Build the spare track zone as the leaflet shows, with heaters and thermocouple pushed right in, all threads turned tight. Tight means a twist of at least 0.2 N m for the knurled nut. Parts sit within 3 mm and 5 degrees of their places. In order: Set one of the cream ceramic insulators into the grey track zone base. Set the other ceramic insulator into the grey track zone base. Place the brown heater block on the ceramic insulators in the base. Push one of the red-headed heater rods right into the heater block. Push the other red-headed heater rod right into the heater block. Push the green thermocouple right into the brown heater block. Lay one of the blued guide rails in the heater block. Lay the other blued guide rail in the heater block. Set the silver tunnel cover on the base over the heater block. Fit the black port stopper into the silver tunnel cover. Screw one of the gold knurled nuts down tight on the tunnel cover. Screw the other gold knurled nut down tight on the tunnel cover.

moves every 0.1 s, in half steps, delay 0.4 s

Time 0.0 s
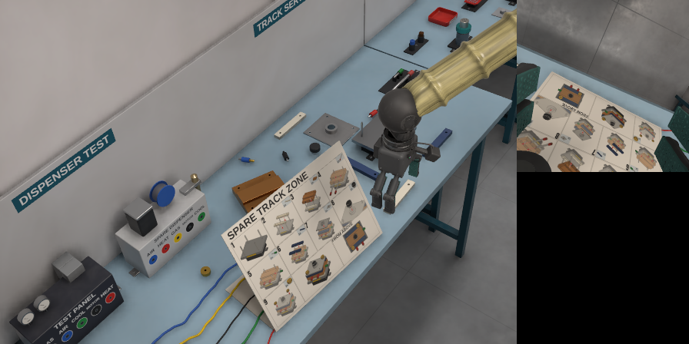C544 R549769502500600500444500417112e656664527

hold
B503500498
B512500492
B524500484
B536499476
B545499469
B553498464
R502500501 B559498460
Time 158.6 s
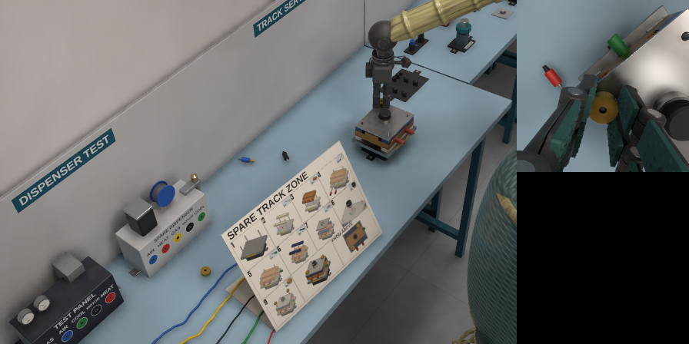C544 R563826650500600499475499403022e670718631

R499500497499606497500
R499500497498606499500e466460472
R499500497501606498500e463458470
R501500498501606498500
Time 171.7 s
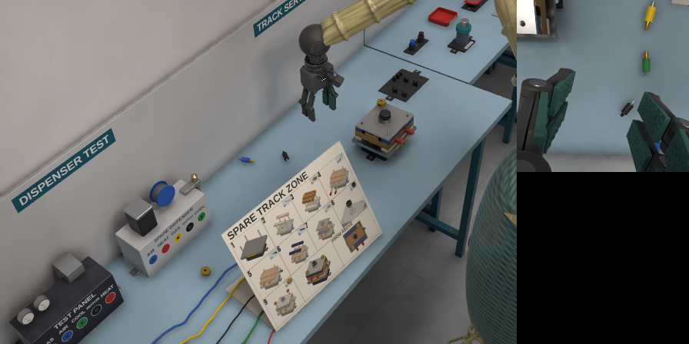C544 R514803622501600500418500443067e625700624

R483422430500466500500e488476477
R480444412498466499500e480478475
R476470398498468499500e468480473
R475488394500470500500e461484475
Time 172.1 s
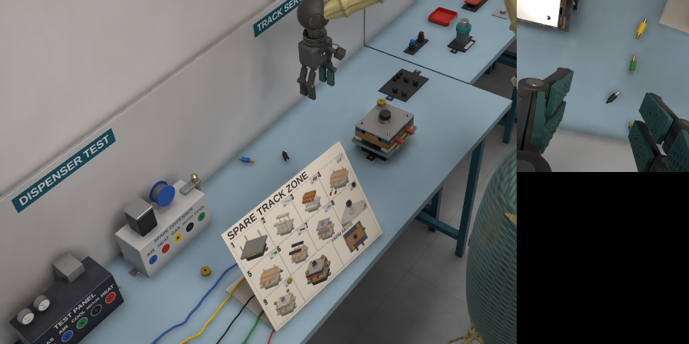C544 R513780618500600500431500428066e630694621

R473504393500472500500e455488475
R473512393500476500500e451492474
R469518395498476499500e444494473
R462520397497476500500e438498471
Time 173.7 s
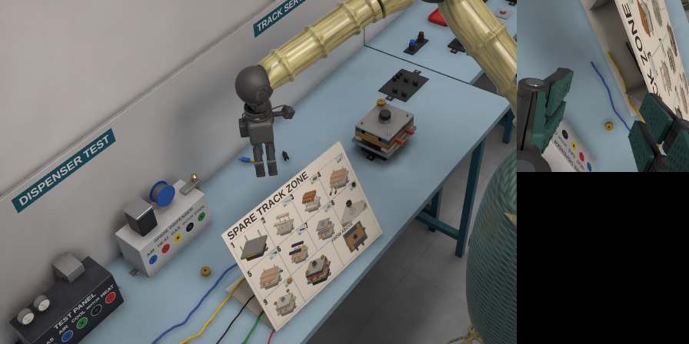C544 R476777543501600500505500400066e579693591

R413552463500472503500e425566449
R421568467500472503500e430572453
R434582473500472503500e440574462
R446592480500470503500e449572470
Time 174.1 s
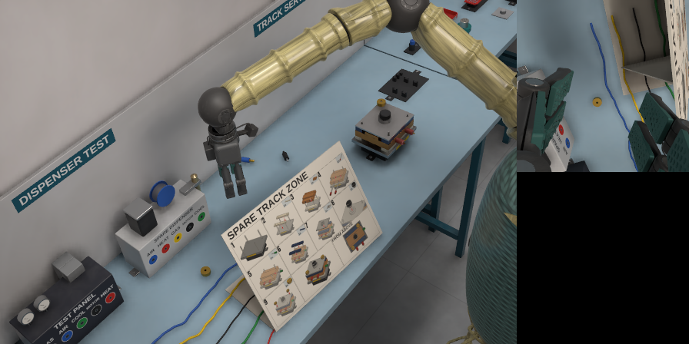C544 R455781532501600499523499403066e560704580

R461600488500470503500e459570481
R472606492500472503500e468568491
R484608497500474503500e476564501
R494608500502476501500e480560504
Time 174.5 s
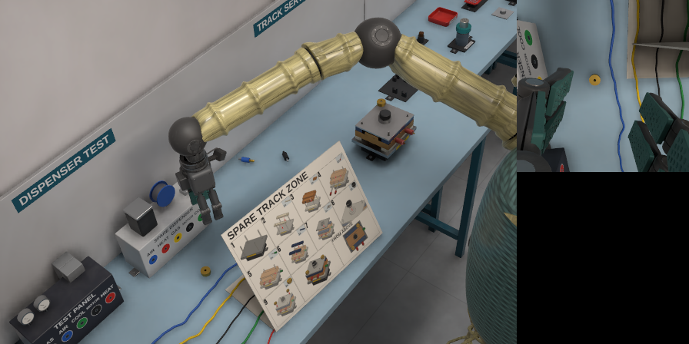C544 R436797523501600499546499411066e545720569

R499600502502480501500e485554505
R500588500499482502500e488548505
R500564503499486502500e493534505
R502540501502492501500e495526503
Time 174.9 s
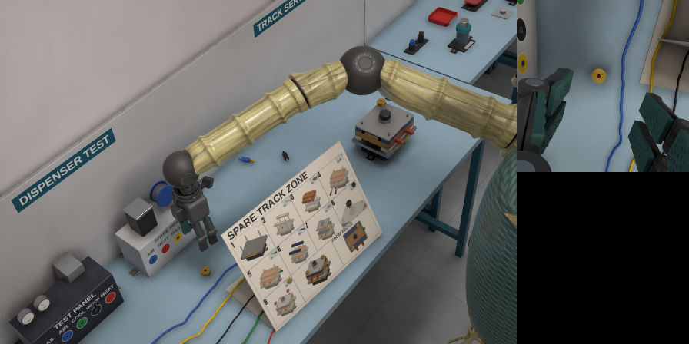C544 R429819521501600499564499423066e537735566

R502518501502496501500e499512504
Re500500500
hold
hold
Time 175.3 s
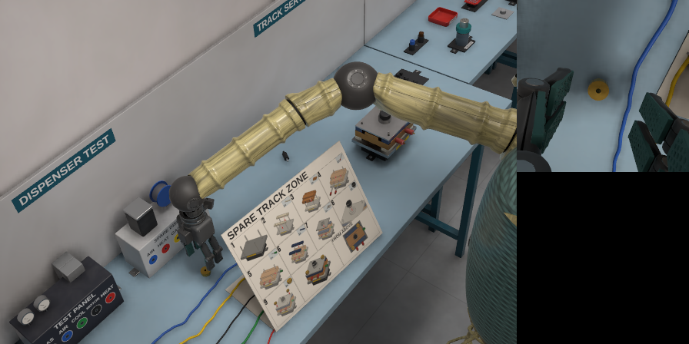C544 R429838521501600499574499433066e534746567

R494516498500500500476
R491534495
R491544495
R493538496
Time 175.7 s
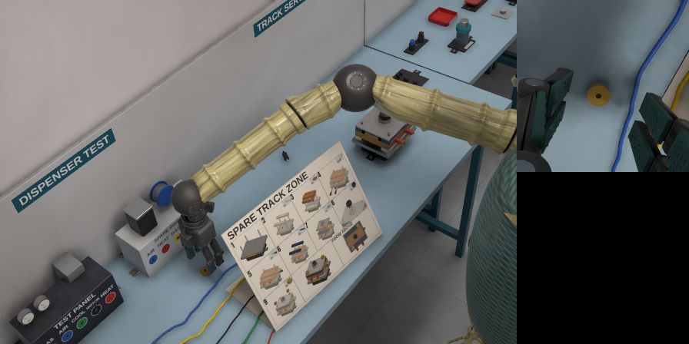C544 R429840521500600500575500434066e534747567

R497532497e495522496
R501526498e496522502
R502516501
hold
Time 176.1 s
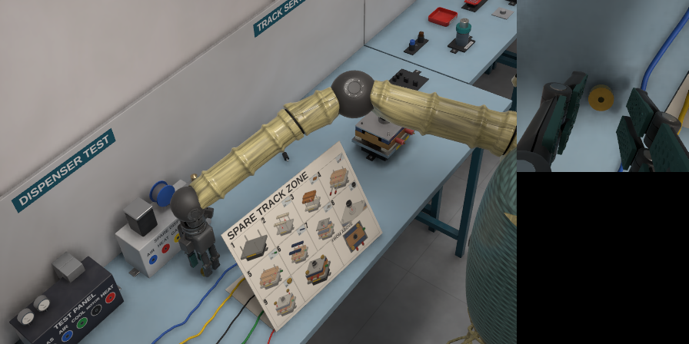C544 R428846520501600500575499434042e532751565

hold
R500498497500500500460
R498500499500500500460
R500500500500500500460
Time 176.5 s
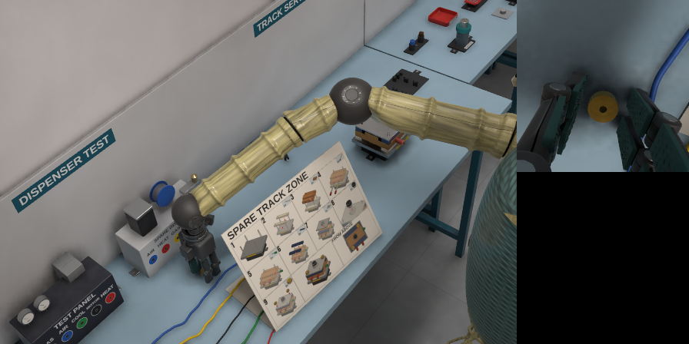C544 R427852520500600500575499434042e531755565

R502500501500500500469
hold
hold
hold
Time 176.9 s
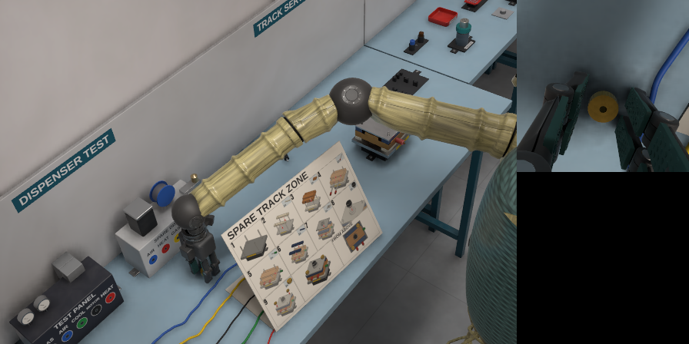C544 R427852520500600500575499434030e531755565

hold
R500476500
R500452500
R506424508500496500500
R516412519500492500500e522446527
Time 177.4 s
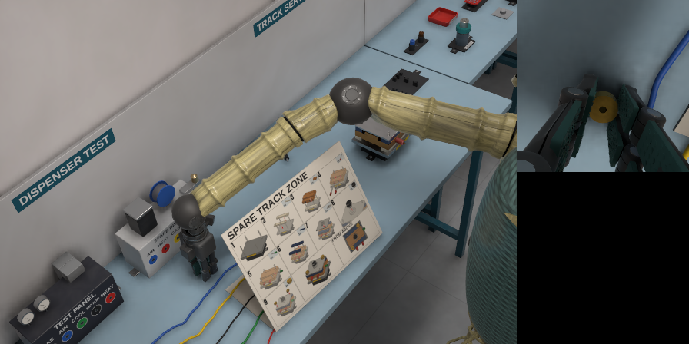C544 R427852520500600500575499434022e531755565

R531420544500484500500e534448553
R547444569501476498500e546456573
R556464585498472499500e552464587
R563480590498470499500e557474590
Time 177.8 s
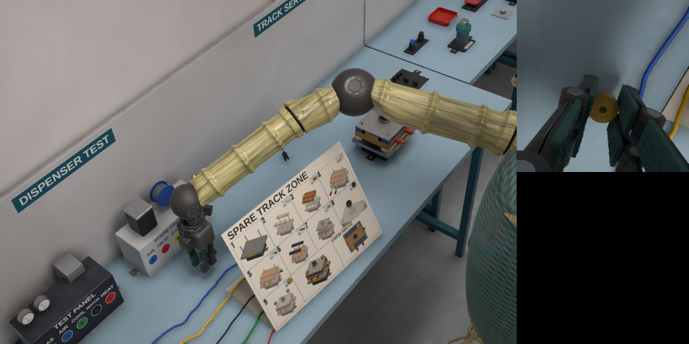C544 R428840521500600500576500436022e533749566

R564488591501468498500e560480587
R566490593501468498500e562484584
R564490591500468497500e565488581
R564490591500468497500e566490577
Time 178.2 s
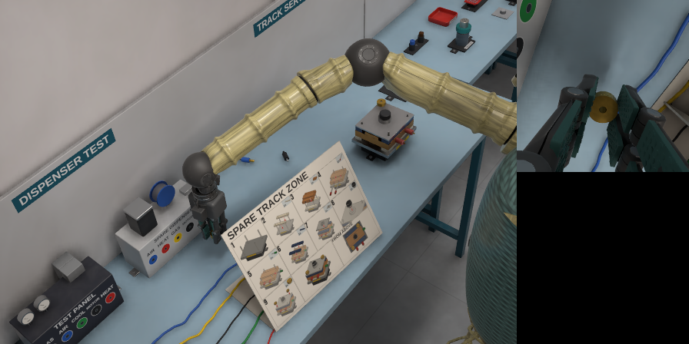C544 R438829536500600500587500450022e542738580

R565490590500468500500e570492575
R568490587500468500500e574494574
R573488584501466498500e575496569
R574486579501466498500
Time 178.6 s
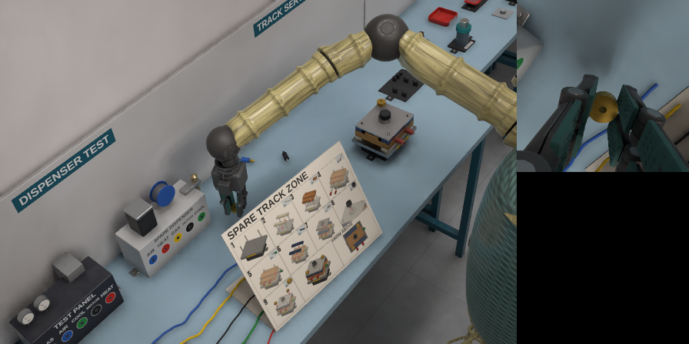C544 R453827555500600500596500472022e556734599

R581488574501466498500
R585488570500466497500e588494560
R589488565500466497500e591502559
R589488562500468500500e594502554
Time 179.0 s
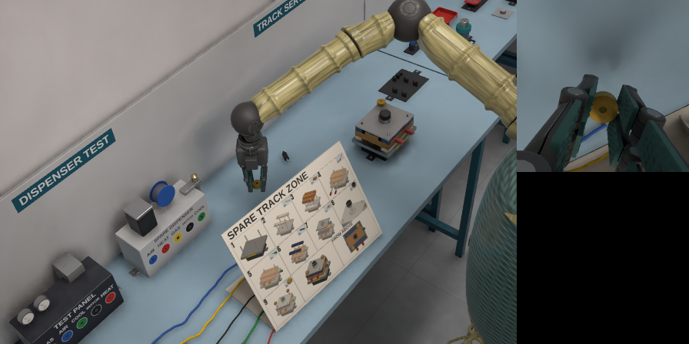C544 R468825574500600500600500497022e572733615

R592488555500468500500e598500549
R598488549500466497500e599502545
R599488545500466497500e600504540
R601488542501466498500e605506537
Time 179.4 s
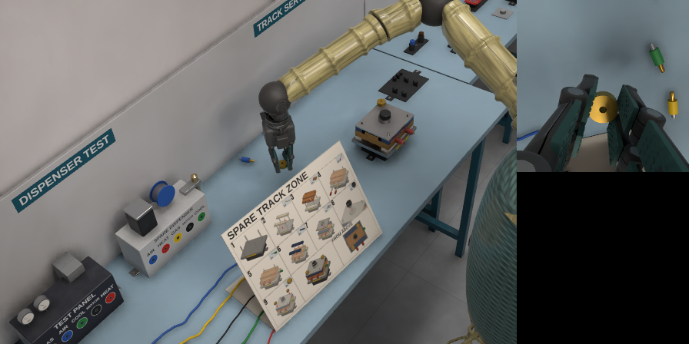C544 R487822589500600500597500522022e592731628

R604488536501468498500e609508532
R606488530500468497500e610510528
R606488527500468497500e611514524
R606488524498468499500e611518518
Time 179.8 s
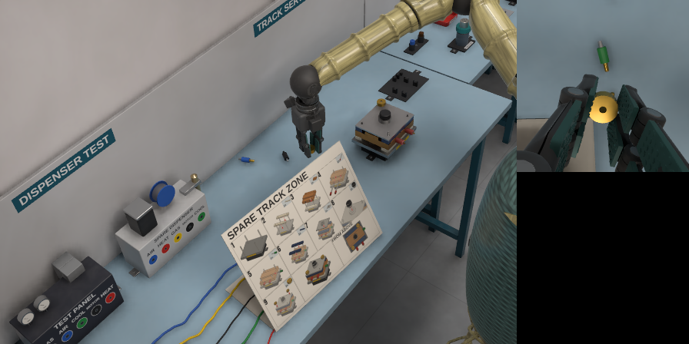C544 R508820599500600500589500546022e614732638

R607488523500468497500e613524515
R607488525501470498500
R607488526501470498500
R606492524500468497500
